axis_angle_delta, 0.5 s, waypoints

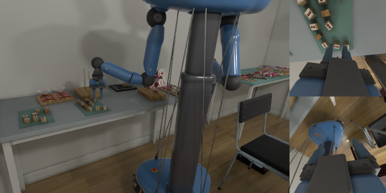R 219 -215 93, 0 0 -100, 0 -100 0, 94. L 70 557 80, 1 2 -100, 17 -98 -2, 32. Base. Camera -1075 376 512, 94 -10 -34, -8 -99 6

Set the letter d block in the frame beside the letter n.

right position: 0.0 0.0 0.0
left position: -1.3 0.1 -2.4; rotation: -0.61 0.13 0.78 2.9
base: 0.0 0.0 0.0
